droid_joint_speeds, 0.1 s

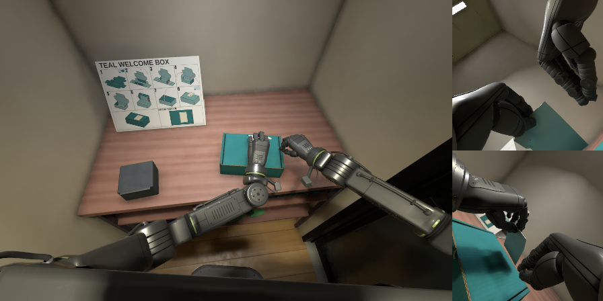R joints 24 57 -52 106 20 -11 35, 527 -175 966, 43 30 -85, 69 49 53, 0, tips 12 35 103, 19 42 105, 3 41 105, -10 42 103, -23 44 92. L joints 21 -1 -63 74 87 57 -81, 546 -96 995, 93 -2 -38, -37 13 -92, 0, tips 13 -38 103, 18 -45 105, 5 -45 105, -10 -41 100, -23 -41 92. Torso joints 847. Base. Head 3 54. Camera 126 2 1507, 58 3 -81, 5 -100 0

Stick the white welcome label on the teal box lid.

[0.00, 0.00, 0.00, 0.00, 0.00, 0.00, 0.00, 1.00, 0.000, 0.000, 0.000, 0.000, 0.000, 0.000, 0.000, 0.000, 0.000, 0.000, 0.000, 0.000, 0.000, 0.000, 0.000, 0.08, 0.04, -0.03, -0.34, 0.03, -0.19, 0.38, 1.00, 0.000, 0.000, 0.000, 0.000, 0.000, 0.000, 0.000, 0.000, 0.000, 0.000, 0.000, 0.000, 0.000, 0.000, 0.000, 0.000, 0.000, 0.000, 0.00, 0.00, 0.00]
